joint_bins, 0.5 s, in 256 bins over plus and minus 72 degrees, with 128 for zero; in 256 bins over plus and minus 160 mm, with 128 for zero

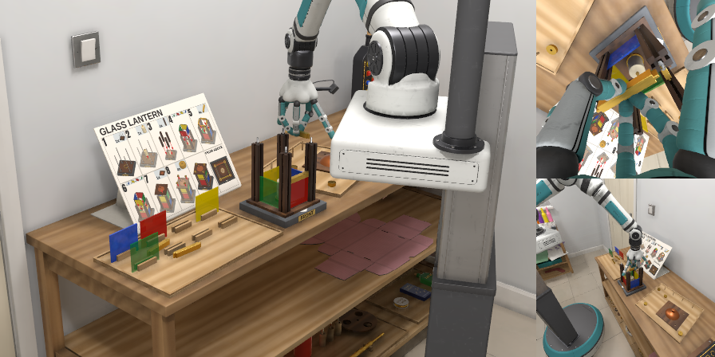R joints 59 55 85 2 42 -121, 370 -515 226, 1 3 -100, 50 87 3, 7, tips 0 -12 145, 100 -32 140, 6 9 145, -6 9 145, -89 -29 145. Torso joints 860. Base. Camera -44 1577 988, 21 -90 -39, -97 -24 1

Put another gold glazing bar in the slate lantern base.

128 131 127 128 127 128 25 128 128 128 128 128 128 128 128 128 128 128 128 128 128 128 128 128 128 128
